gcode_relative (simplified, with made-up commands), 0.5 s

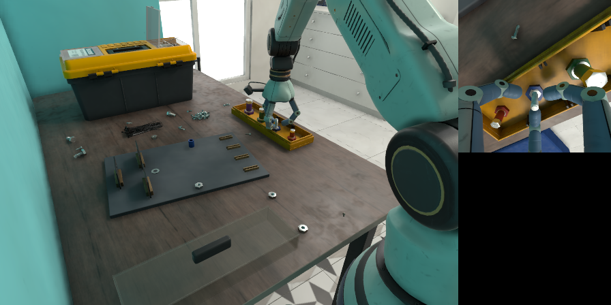R 296 -475 23, -1 2 -100, -16 -99 -2, 33, tips 0 -28 132, 19 11 133, -20 12 133. Base. Camera 91 358 453, 34 -78 -53, -92 -40 -1

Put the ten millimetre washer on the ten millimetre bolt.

G91 G1 X29.3 Y46.2 Z52.0 A0.0 B-0.1 C-4.6 S28.6
M100 (thumb) 0.0 4.3 -0.8
M100 (index) -0.6 -0.8 -0.2
M100 (middle) 3.3 -3.6 -1.3
